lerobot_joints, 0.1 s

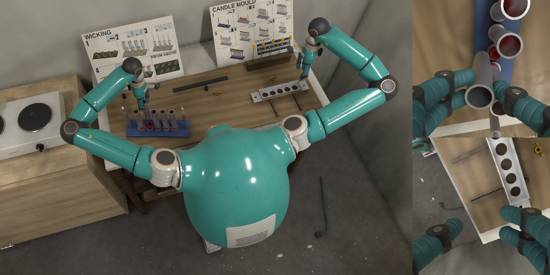R joints 84 111 -49 117 -63 100 -126, 328 -400 1123, 2 1 -100, 94 -34 1, 35, tips 0 -27 146, 12 26 147, -12 25 147. L joints 90 80 -59 116 -77 97 -138, 412 259 1047, 2 0 -100, -96 28 -2, 16, tips 0 18 144, 12 -14 146, -12 -17 146. Torso joints 469. Base. Camera -417 200 2193, 46 -11 -88, -27 -96 -2
{"right_j1.pos": 83.7, "right_j2.pos": 110.7, "right_j3.pos": -49.2, "right_j4.pos": 117.2, "right_j5.pos": -63.3, "right_j6.pos": 100.1, "right_j7.pos": -126.3, "right_grip.pos": 28, "right_thumb_x.pos": 0.0, "right_thumb_y.pos": -26.5, "right_thumb_z.pos": 145.5, "right_index_x.pos": 11.5, "right_index_y.pos": 26.1, "right_index_z.pos": 147.0, "right_middle_x.pos": -11.5, "right_middle_y.pos": 25.1, "right_middle_z.pos": 146.8, "left_j1.pos": 90.0, "left_j2.pos": 79.6, "left_j3.pos": -58.9, "left_j4.pos": 115.6, "left_j5.pos": -77.1, "left_j6.pos": 96.6, "left_j7.pos": -137.9, "left_grip.pos": 13, "left_thumb_x.pos": 0.0, "left_thumb_y.pos": 17.9, "left_thumb_z.pos": 144.4, "left_index_x.pos": 11.5, "left_index_y.pos": -13.7, "left_index_z.pos": 145.7, "left_middle_x.pos": -11.5, "left_middle_y.pos": -16.9, "left_middle_z.pos": 146.0, "t1.pos": 468.7, "forward.pos": 0.0, "left.pos": 0.0, "turn_left.pos": 0.0}

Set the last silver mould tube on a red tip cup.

{"right_j1.pos": 83.7, "right_j2.pos": 110.7, "right_j3.pos": -49.2, "right_j4.pos": 117.3, "right_j5.pos": -63.3, "right_j6.pos": 100.1, "right_j7.pos": -126.3, "right_grip.pos": 28, "right_thumb_x.pos": 0.0, "right_thumb_y.pos": -26.6, "right_thumb_z.pos": 145.5, "right_index_x.pos": 11.5, "right_index_y.pos": 25.8, "right_index_z.pos": 147.0, "right_middle_x.pos": -11.5, "right_middle_y.pos": 24.7, "right_middle_z.pos": 146.1, "left_j1.pos": 89.9, "left_j2.pos": 80.0, "left_j3.pos": -58.7, "left_j4.pos": 116.2, "left_j5.pos": -76.6, "left_j6.pos": 96.8, "left_j7.pos": -138.2, "left_grip.pos": 1, "left_thumb_x.pos": 0.0, "left_thumb_y.pos": 1.2, "left_thumb_z.pos": 137.4, "left_index_x.pos": 11.5, "left_index_y.pos": -1.8, "left_index_z.pos": 140.8, "left_middle_x.pos": -11.5, "left_middle_y.pos": -2.0, "left_middle_z.pos": 140.0, "t1.pos": 468.6, "forward.pos": -0.1, "left.pos": -0.2, "turn_left.pos": 0.0}
